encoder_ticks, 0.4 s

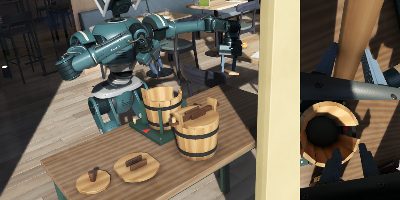R joints 93 36 -73 106 115 -83 -116, 387 -34 297, -15 47 -87, -13 86 49, 30. L joints 77 73 -70 103 99 -85 -7, 450 338 192, 11 -27 -96, -59 -79 16, 41. Torso joints 351. Base. Camera 1504 -810 756, -77 49 -41, 58 81 -11
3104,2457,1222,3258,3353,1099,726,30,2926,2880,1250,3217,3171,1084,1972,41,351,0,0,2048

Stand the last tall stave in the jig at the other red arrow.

3022,2397,1284,3190,3413,1210,605,30,2902,2944,1300,3468,3240,1220,1895,32,351,0,0,2048
